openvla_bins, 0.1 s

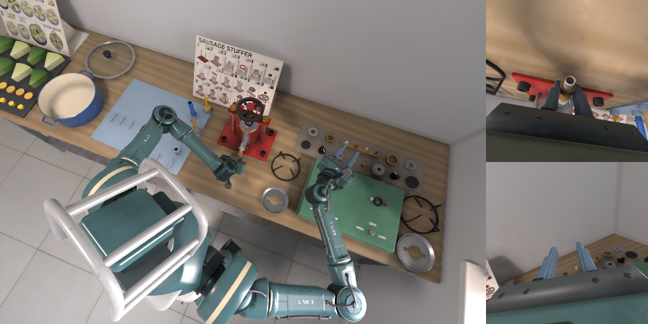R 368 -38 823, 65 -66 37, 76 62 -22, 35. L -27 -13 1119, 22 -25 94, -93 -35 12, 25. Base. Camera 1081, 2 -36 -93

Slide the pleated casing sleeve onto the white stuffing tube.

128 128 128 128 128 128 82 128 128 128 128 128 128 96 128 128 128
